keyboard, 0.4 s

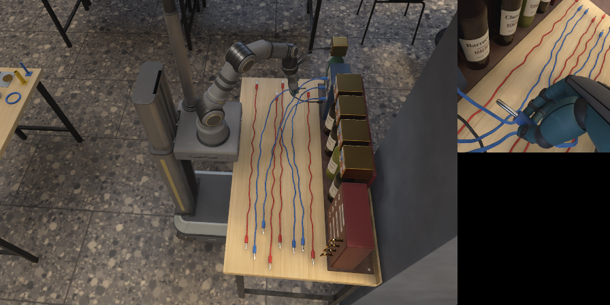R 248 1256 1115, 25 88 39, -7 42 -90, 10, tips 12 29 104, 18 51 105, 4 52 105. Base. Camera 1476, -5 85 52, 100 5 0

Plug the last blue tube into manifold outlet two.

> d45 f12 w5 x10 thumb 2 6 -3 index 0 -4 -2 middle 0 -2 -2
